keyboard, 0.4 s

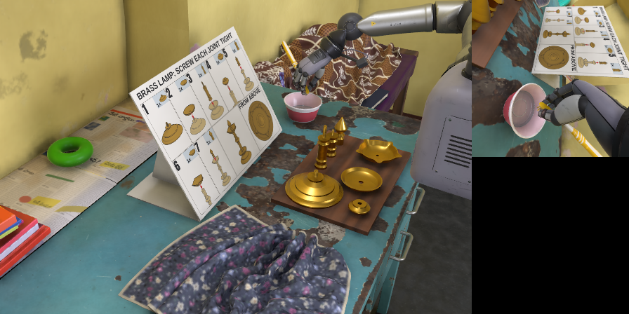R 193 648 1306, -13 96 25, -89 0 -46, 6, tips 12 28 105, 18 47 106, 3 47 106, -10 40 102. Base. Camera 734, 0 55 83, 100 -1 0

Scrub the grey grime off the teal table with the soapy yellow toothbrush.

> d1 f43 s3 i5 q2 j3 x6
